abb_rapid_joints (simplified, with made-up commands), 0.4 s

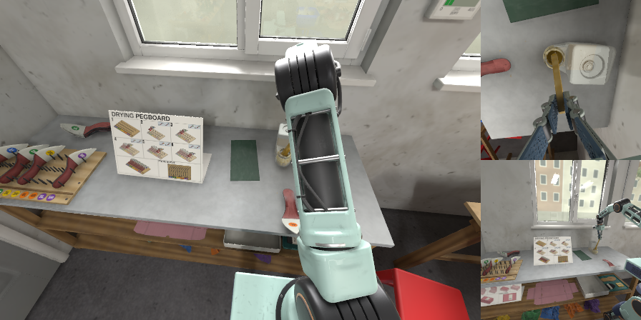R joints -16 52 -29 65 12 64 73, 673 -50 226, 5 -21 -98, 98 18 1, 13. Torso joints 408. Base. Head 6 49. Camera -3 143 762, 66 7 -75, 10 -99 0
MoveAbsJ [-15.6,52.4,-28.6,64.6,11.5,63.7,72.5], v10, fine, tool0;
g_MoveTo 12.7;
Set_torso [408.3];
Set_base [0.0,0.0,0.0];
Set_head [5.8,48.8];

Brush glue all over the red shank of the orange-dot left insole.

MoveAbsJ [-17.6,51.8,-30.0,64.4,9.8,64.5,74.2], v40, fine, tool0;
g_MoveTo 9.8;
Set_head [5.6,48.7];
